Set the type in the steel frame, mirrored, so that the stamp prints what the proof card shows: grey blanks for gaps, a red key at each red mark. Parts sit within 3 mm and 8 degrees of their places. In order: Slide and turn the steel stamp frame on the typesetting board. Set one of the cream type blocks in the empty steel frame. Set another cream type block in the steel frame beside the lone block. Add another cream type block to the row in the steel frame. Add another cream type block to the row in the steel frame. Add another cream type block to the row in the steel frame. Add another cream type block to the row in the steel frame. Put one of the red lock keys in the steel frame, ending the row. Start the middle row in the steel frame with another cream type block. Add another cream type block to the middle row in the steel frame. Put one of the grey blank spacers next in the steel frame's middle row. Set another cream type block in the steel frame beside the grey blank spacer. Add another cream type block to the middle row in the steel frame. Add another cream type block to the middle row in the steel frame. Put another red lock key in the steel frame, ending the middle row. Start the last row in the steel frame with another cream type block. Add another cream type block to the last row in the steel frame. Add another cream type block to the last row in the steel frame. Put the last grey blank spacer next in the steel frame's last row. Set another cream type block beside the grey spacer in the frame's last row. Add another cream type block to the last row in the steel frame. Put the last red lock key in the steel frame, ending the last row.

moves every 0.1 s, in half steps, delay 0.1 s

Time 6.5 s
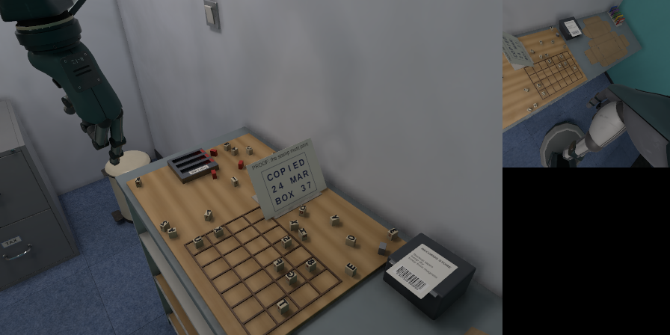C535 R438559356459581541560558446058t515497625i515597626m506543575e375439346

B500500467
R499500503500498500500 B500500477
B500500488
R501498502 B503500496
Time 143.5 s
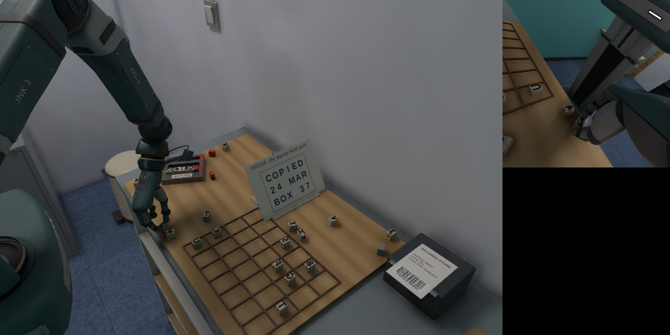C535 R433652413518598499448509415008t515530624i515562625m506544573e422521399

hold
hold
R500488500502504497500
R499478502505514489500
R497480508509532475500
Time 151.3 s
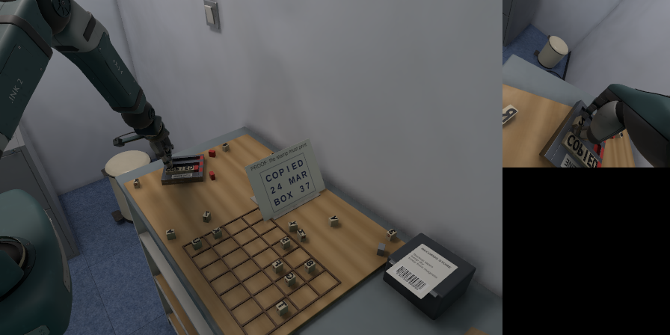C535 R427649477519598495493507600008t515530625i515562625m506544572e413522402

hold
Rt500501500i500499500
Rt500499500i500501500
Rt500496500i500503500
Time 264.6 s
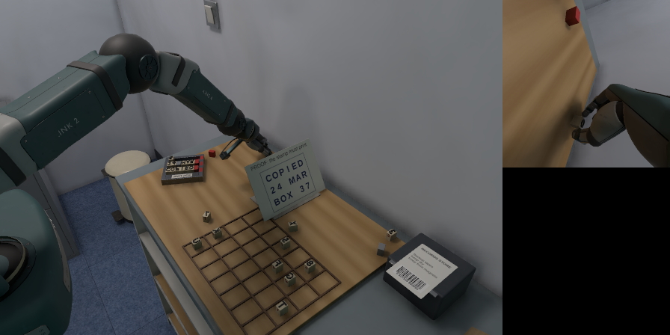C535 R504652486563578504483509598017t515525625i516569626m506543574e444547401

hold
Ri500493499
Rt500506499i501493499
Rt500503499i500496499m500500499
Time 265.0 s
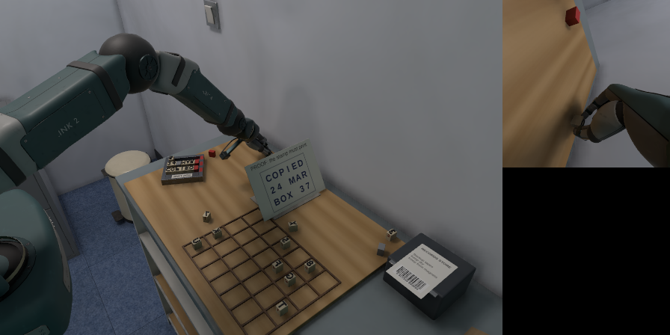C535 R504652486563578504483509598007t515531625i516563626m506543574e444547401

hold
Rm500500498
hold
hold
R502500501499508509500
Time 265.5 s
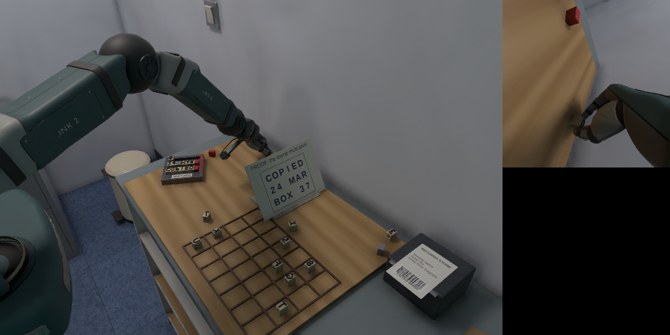C535 R504652486563578504483509598008t515531625i515563626m506543572e444547401

R502498501496516521500
R503498502497530536500
R502498504498542544500
R501498506502554549500
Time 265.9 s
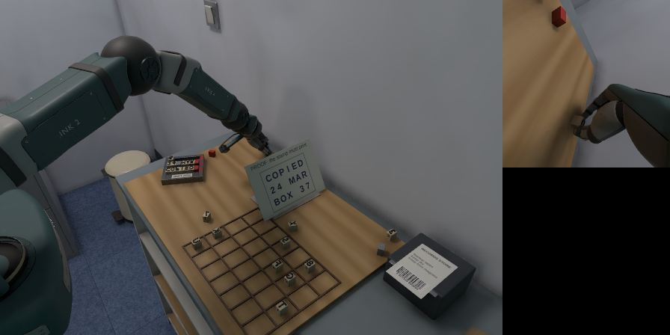C535 R503652486547588494497508600008t515530625i515563626m506543572e445550401

R500498504505560548500
R500498504510558541500
R499500502511554535500
R500500500510544525500
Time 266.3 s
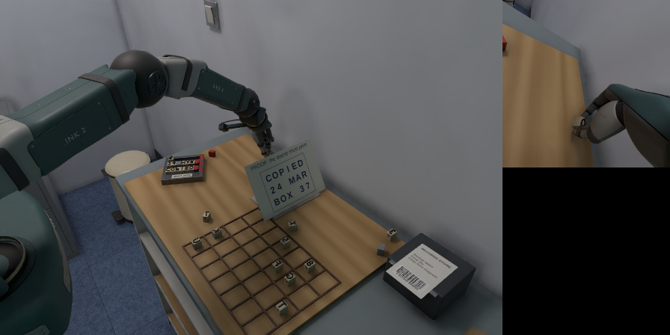C535 R502652486513598487534508594008t515530625i515562626m506543572e446556401

R500500500508532517500
R500498500507520511500
R500494500505512508500
R494476501
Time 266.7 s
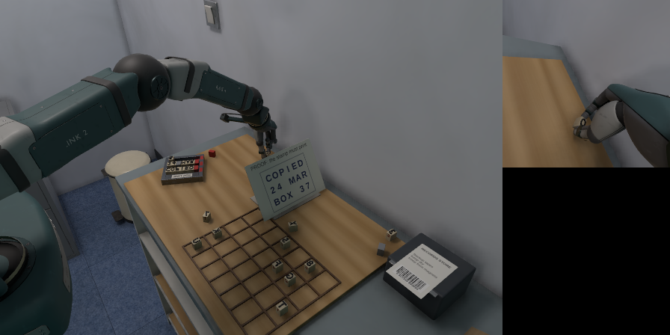C535 R501652487498600491552509585008t515530625i515562626m506543572e447556400

R485456502500498500500
R450450509497490501500
R414456512496484500500
R387468514493478500500
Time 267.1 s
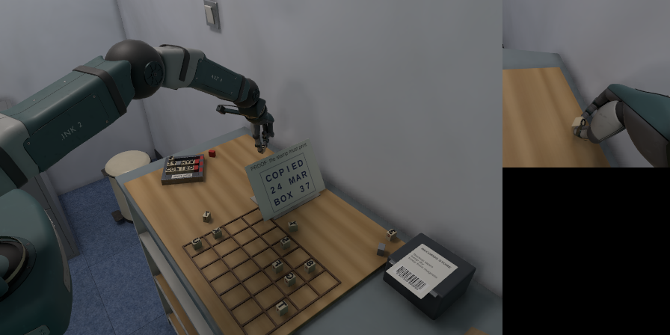C535 R494644488497599490550510586008t515530625i515562626m506543572e442545401

R375478511493476500500
R370488508493474500500
R370494504491472499500
R369500498491472499500
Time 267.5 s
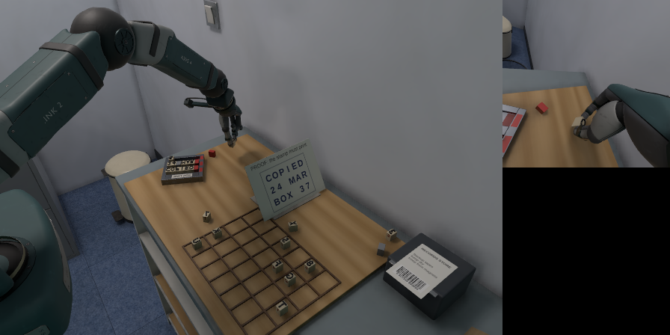C535 R469640489500599485534514593008t515530625i515562626m506543572e431534402

R370504492493474500500
R378508487493476500500
R391508486493478500500
R411508487496482500500
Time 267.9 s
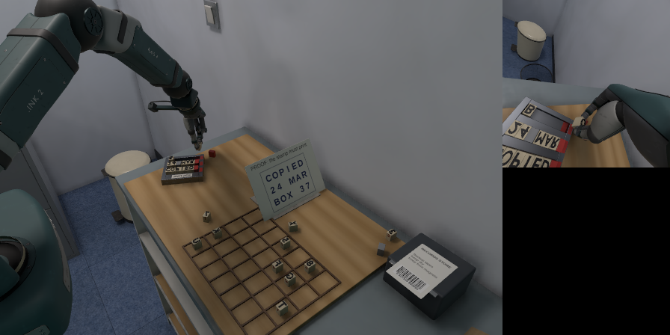C535 R444641487504598481516518597008t515530625i515562626m506543572e420528403

R432508488497488501500
R459508493497492501500
R479508499
R492508502
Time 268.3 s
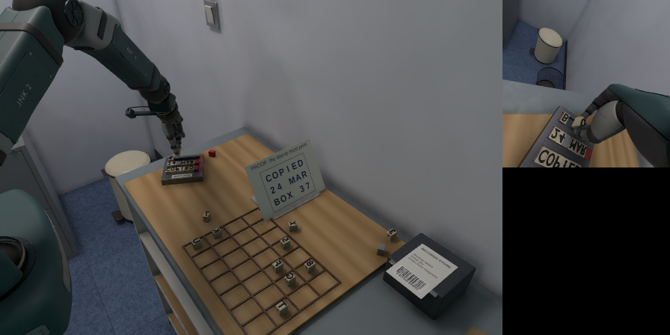C535 R433643485506598479508521598008t515530625i515562626m506543572e416527404

hold
hold
hold
hold
R500506500499494497500
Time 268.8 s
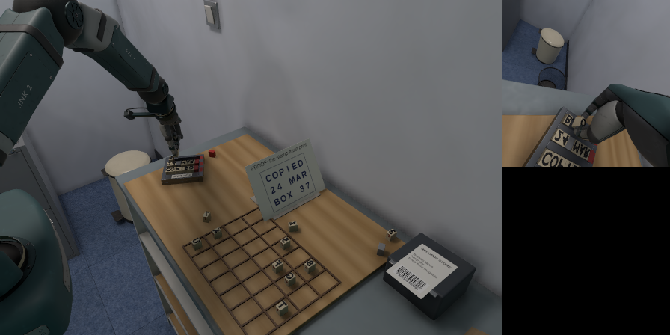C535 R432644485506598479508521598008t515530625i515562626m506543572e416527404

R498512499499488494500
R496516500498490496500
R496514500496496500500
R496512500
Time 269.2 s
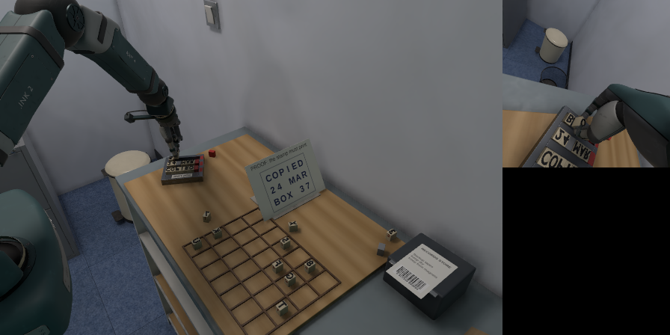C535 R431646485509597477502523597008t515530625i515562626m506543572e415529405

R497508501
R499504502
R499502502
R498502499508500498500
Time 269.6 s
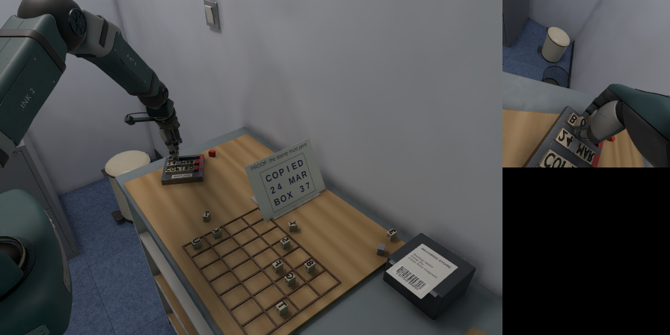C535 R431648486509597477502523597008t515530625i515562626m506543572e415530406

R496504495518502497500
R496504491524504496500
R497502489523504498500
R500502493515502498500
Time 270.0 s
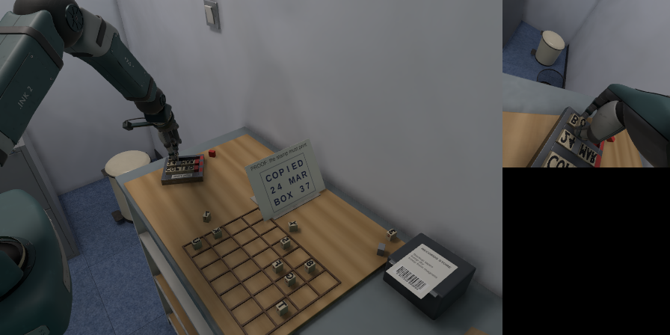C535 R430648485511599489504511599008t515530625i515562626m506543572e415527404

hold
R500500500
hold
Rt500502499i501498499m500500499
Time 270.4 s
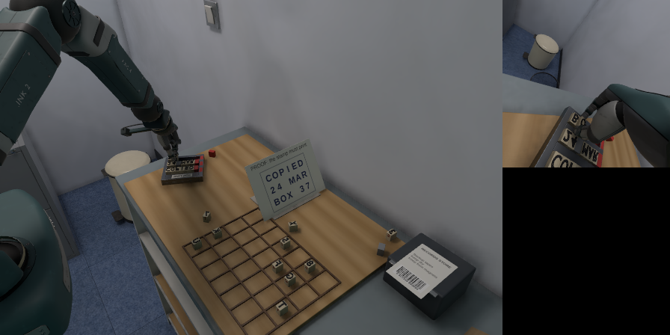C535 R430649485511599494505506600007t515531625i515563626m506543572e415526404

Rt500501500i500499500m500500499
Rt500499500i500501500m500500501
Rt500497500i499503500m500500501
Rt500495500i500505500
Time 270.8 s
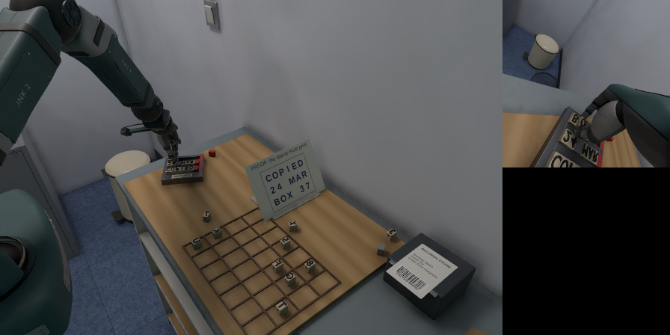C535 R430649485511599494505506600009t515530625i515564626m507543572e415526404

hold
Rt500495500i500503500
Rt500495501
Rt500494501
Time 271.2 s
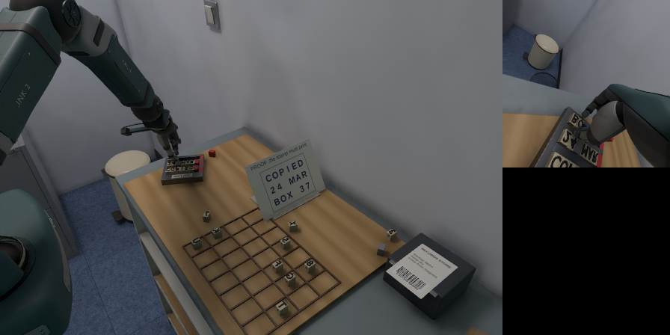C535 R430648485511599494505506600012t515528624i515568626m507544573e415526404

Rt500494501
Rt500493501
Rt500493501
Rt500492501
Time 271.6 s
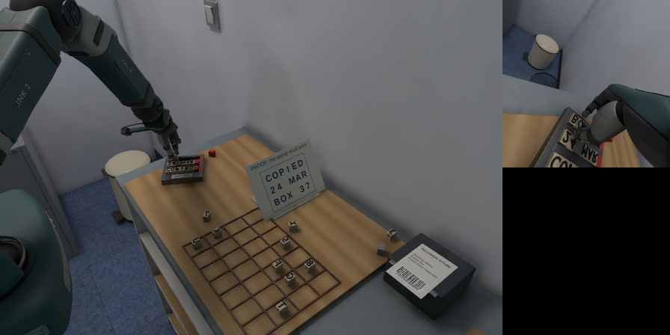C535 R430648485511599494505506600013t515528624i515568626m507544573e415526404

R500498496t500492501
R501486491t500491501
R507474481499504502500
R521472452501510503500t500493501
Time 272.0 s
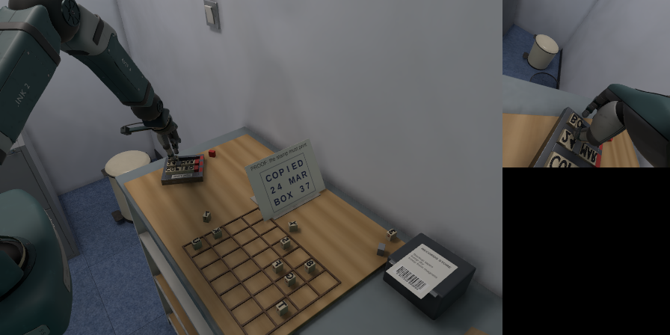C535 R430646484511599494505506600017t515524625i515568626m507544573e415524402

R534476422502516504500t500501500
R548480400501524506500t500505500m500500501
R557482390502530508500t500506499i500499500
R561484385502534508500
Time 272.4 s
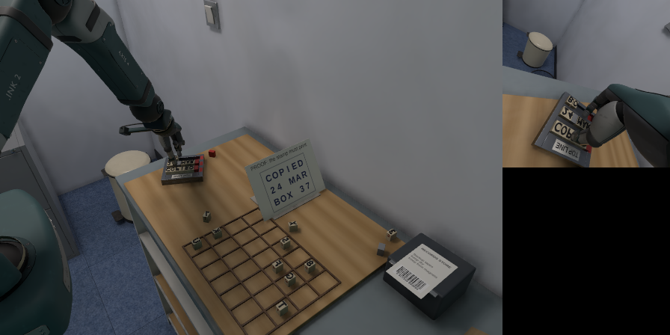C535 R439641465506600494521505598017t515524625i515568626m507543573e419513393

R561488385504536509500
R562488386503540511500m500500501
R565490385503542511500
R572492385505546510500
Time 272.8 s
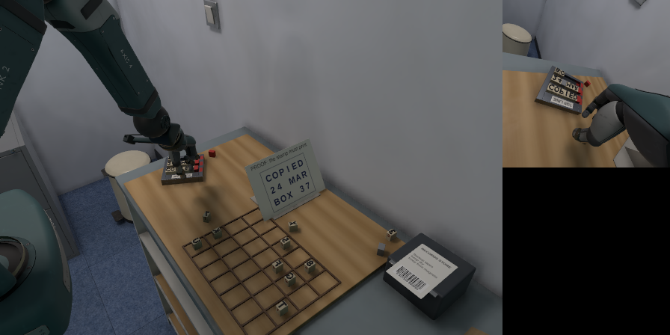C535 R449639444498600496544505590014t515526624i515567626m507543574e426505383

R577494388507550511500
R589498395507554511500
R597504405507556511500
R610508418508554510500
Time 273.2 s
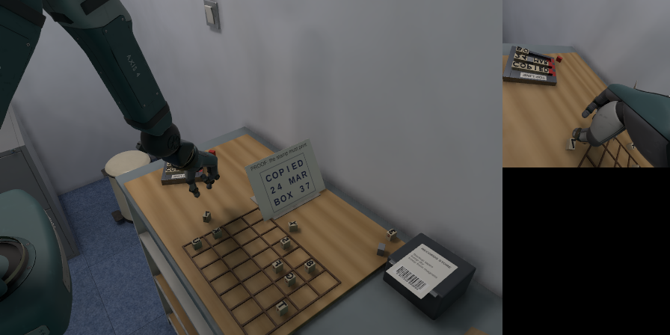C535 R464638422489599504572505569014t515526624i515567626m507543574e435502373

R619512431508552510500
R625516444509550508500
R624518453508544505500
R618518463507536504500
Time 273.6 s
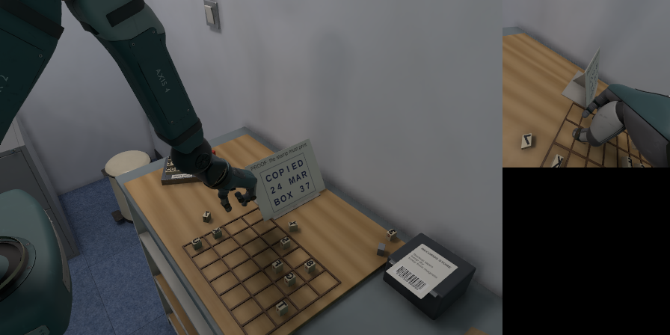C535 R487641410485598515592508539014t515526624i515567626m507543574e447506367

R605518471505528503500
R587516481503520502500
R565514486503514499500
R540514492
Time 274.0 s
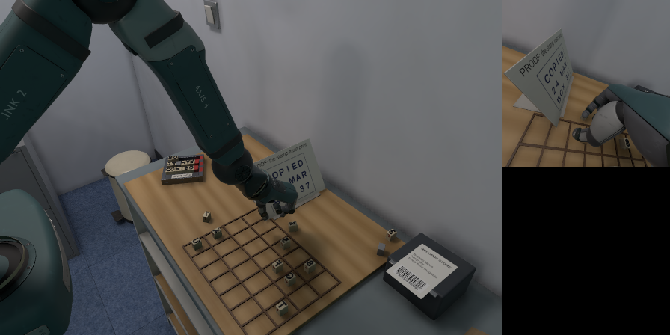C535 R508644406486597522597509520014t515526624i515567626m507543574e455512365

R522514495
R509510496500502500500
R504504498
hold
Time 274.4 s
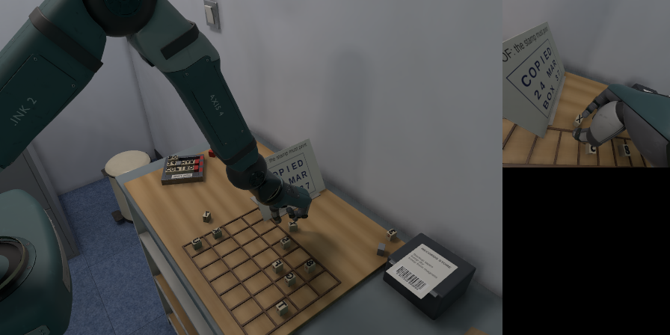C535 R511646405487597522598509519014t515526624i515567626m507543574e457514365

hold
hold
R511502502503504499500t500499500i500501500
R518506504506510501500
R518516504506510501500
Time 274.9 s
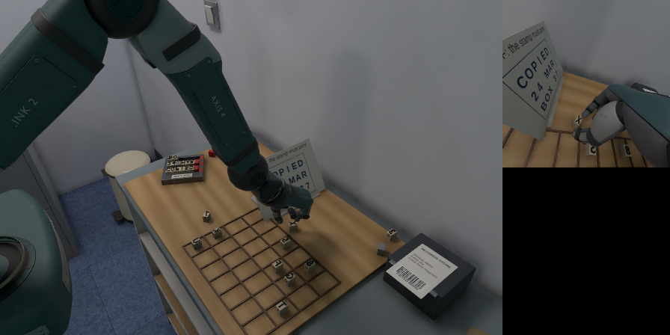C535 R513647406487596525598509515016t515525624i515568626m507543574e458516365

R512522503504506500500
R506524501
R502520501
R500512500
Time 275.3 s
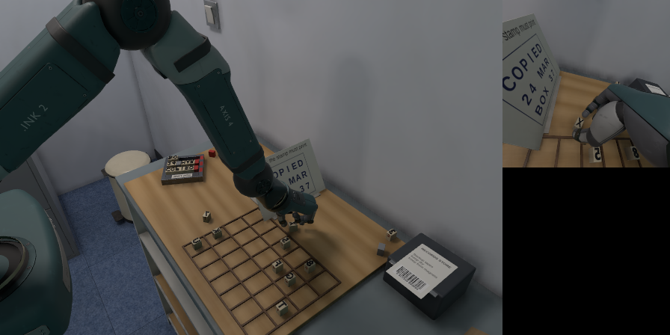C535 R514652406488596527599509513016t515525624i515568626m507543574e461520366

hold
hold
Rt500505500i500494500
hold
Ri500494500
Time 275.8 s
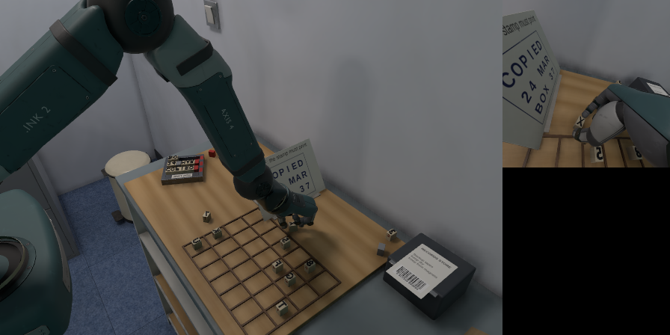C535 R514652406488596527599509513011t515528624i515564626m507543574e461520367

Rt500504500i501493500
Rt500499500i500497500
Rt500501500i500497499m500500499
Rm500500498
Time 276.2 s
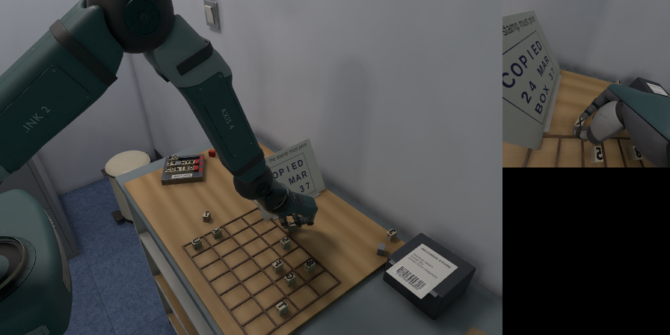C535 R514652406488596527599509513009t515528625i515561626m507544574e461520367

hold
Rt500502499m500500498
hold
hold
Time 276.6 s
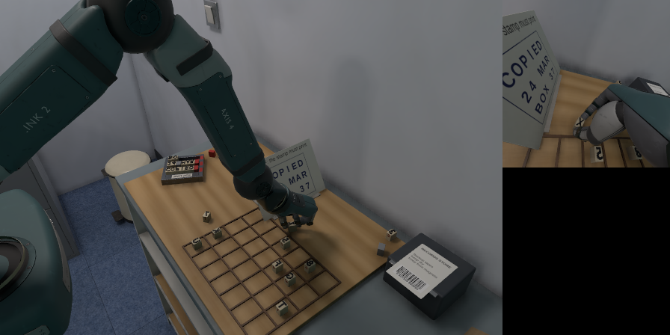C535 R514652406488596527599509513009t515528624i515561626m507544572e461520367

R496486500
R483472501
R447468505500494500500
R412476509500488500500
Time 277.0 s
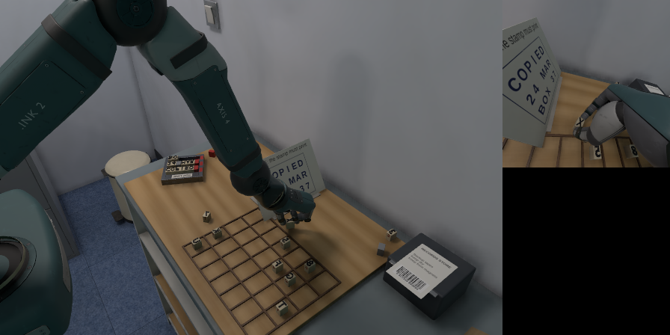C535 R510648407487596527599509515009t515528624i515561626m507544572e457515366

R388482513500484500500
R376486517500480500500
R370488523500476500500
R370492530499474502500
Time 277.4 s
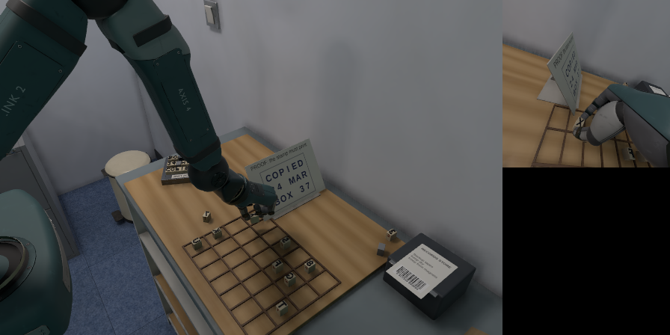C535 R482644410484596524595508531009t515528624i515561626m507544572e447508369

R373496541499472502500
R379498554501470503500
R387504571501468503500
R396510586502466501500
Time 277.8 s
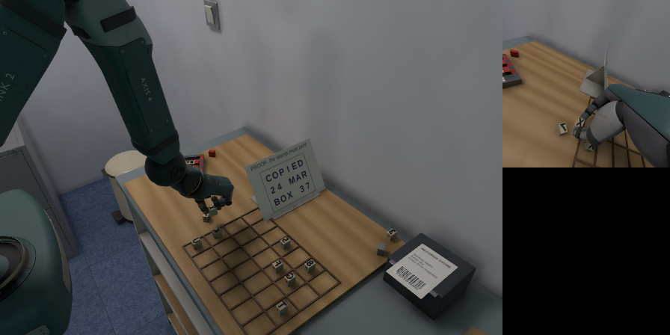C535 R461644419479596520587509548009t515528624i515561626m507544572e437506377

R414516592500470500500
R432518590499474502500
R451520578502482501500
R466520559502488501500
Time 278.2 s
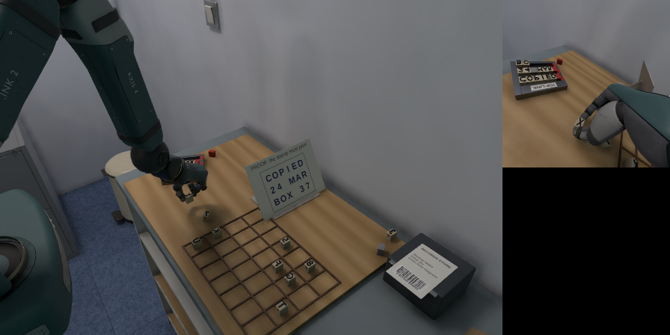C535 R447647436476596516577509563009t515528624i515561626m507544572e429510387

R482522533
R492520514500496500500
R498516503
R499510502499496497500
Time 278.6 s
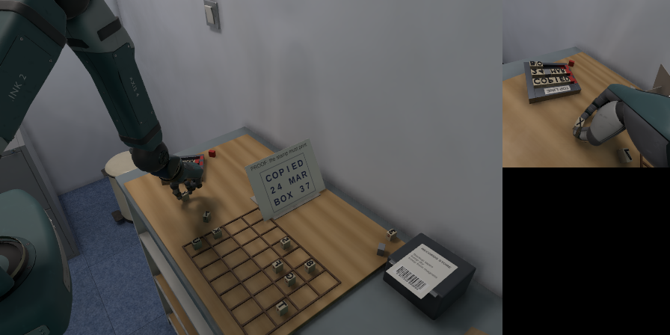C535 R445652440475596515575509566009t515528624i515561626m507544572e429514391

R500506500494488494500
R502502501489476488500
R502500501482458479500
R502500501478444472500
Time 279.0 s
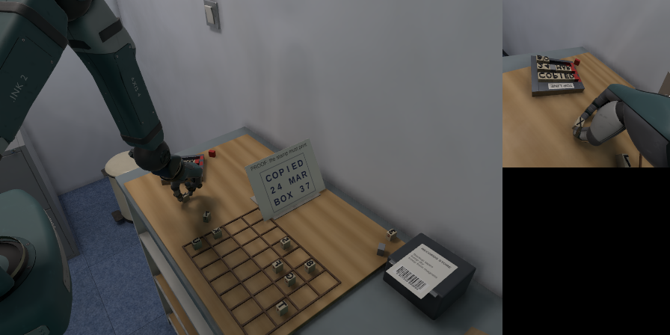C535 R445652440482598504563508577009t515528624i515561626m507544572e428514391

R502500501479434466500
R501500498483432463500
R501502498487434461500
R501502498491438461500
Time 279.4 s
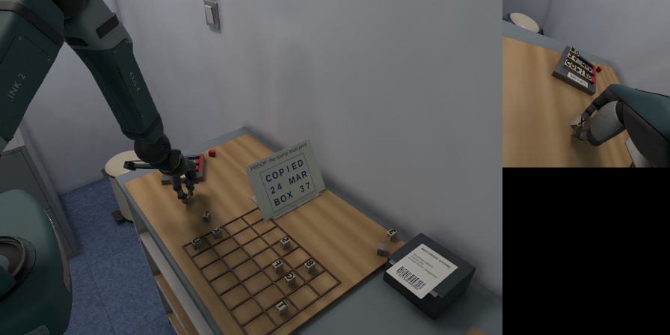C535 R447652439515598489518508598009t515528624i515561626m507544572e427514391

R501502498495448466500
R499502497498460473500
R499502497499472478500
R499500497500482486500
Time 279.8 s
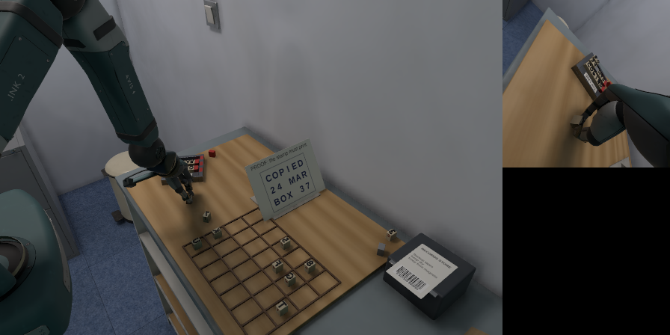C535 R447653439534594494494509599009t515528624i515561626m507544572e426514392

R500496500501488491500
R501488503500492496500
R500468512500498500500
R498450529497502505500
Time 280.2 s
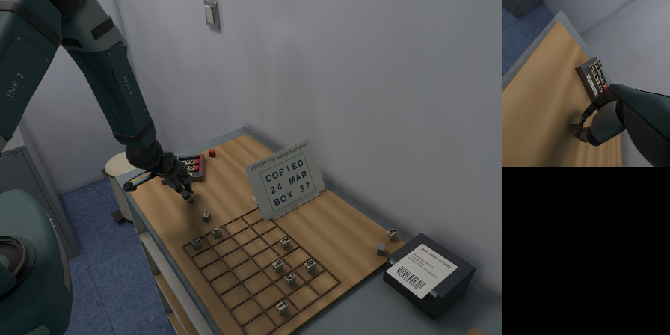C535 R448650440538592496489509599009t515528624i515561626m507544572e425512391

R491450567495504511500
R485462604493504515500
R477480623490504515500
R471492626489506517500
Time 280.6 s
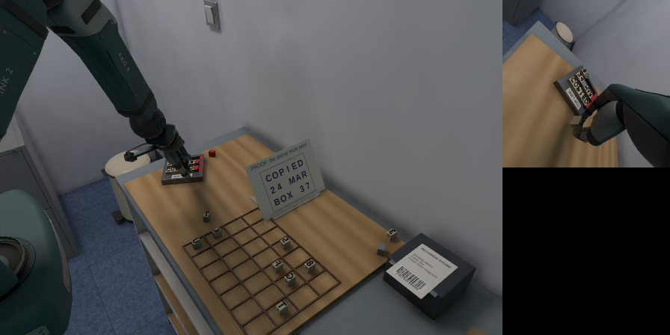C535 R444642462528595489491514599009t515528624i515561626m507544572e420512392

R466500618492504514500
R465502605494502510500
R468504581496502507500
R473504561497500505500
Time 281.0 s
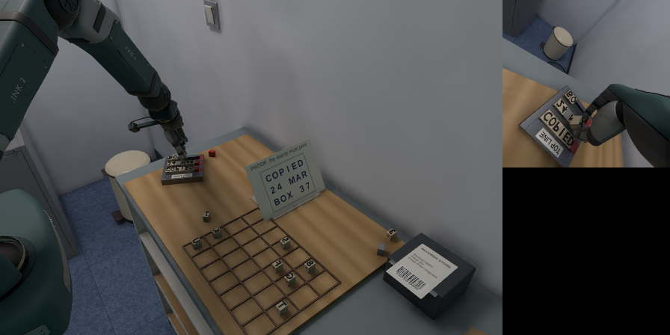C535 R438642480521596483492519598009t515528624i515561626m507544572e417522401

R484506540
R493506522
R499506509
hold
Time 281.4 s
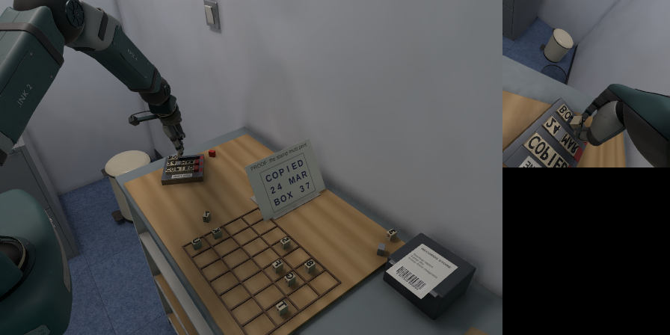C535 R436644486520596483491519598009t515528624i515561626m507544572e417527404

hold
R500500500
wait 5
R502508501
R502514501
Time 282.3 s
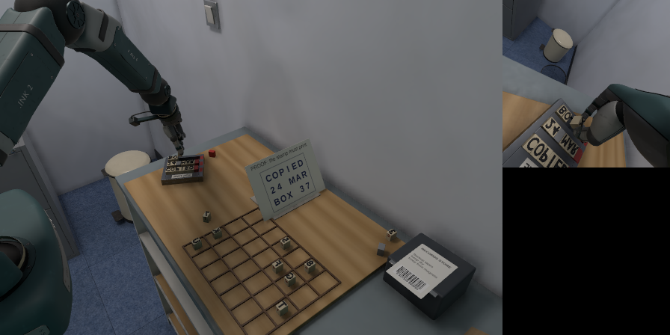C535 R436644486520596483491519598009t515528624i515561626m507544572e417527404

R500516500497500501500
R497514501
R494512501
R496508500
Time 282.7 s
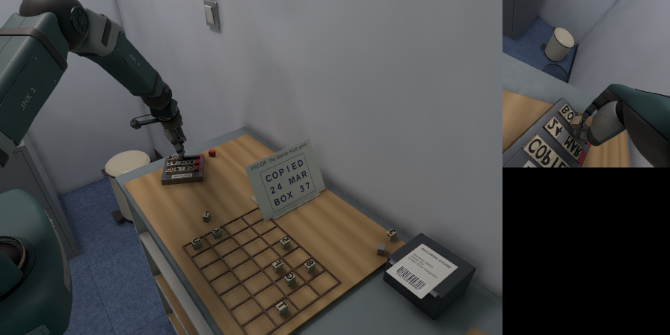C535 R436647486520596482491520598009t515528624i515561626m507544572e417530405

R497504501
R499502502
R498502499507502500500
R498504496515502498500
